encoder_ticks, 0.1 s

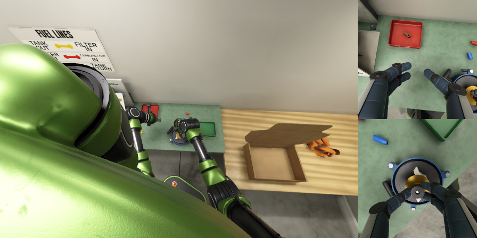R joints -52 17 69 19 -50 149, 400 232 76, 0 -1 -100, -26 -97 1, 17, tips 0 -19 145, 12 15 147, -12 15 146. L joints 51 -18 114 43 -90 63, 358 422 133, 33 24 -91, 52 -85 -4, 25, tips 0 22 146, 12 -20 147, -12 -21 146. Torso joints 817. Base. Head 33 61. Camera 87 39 954, 40 26 -88, 55 -83 0
1457,2246,2828,2266,1478,3746,17,0,-19,145,12,15,147,-12,15,146,2630,1843,3350,2540,1026,2768,25,0,22,146,12,-20,147,-12,-21,146,817,0,0,2048,2429,2747

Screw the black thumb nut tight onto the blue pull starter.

1470,2256,2814,2341,1437,3610,2,0,6,133,12,-4,138,-12,-2,139,2630,1842,3350,2540,1027,2769,25,0,21,145,12,-21,147,-12,-20,146,817,0,0,2048,2429,2747
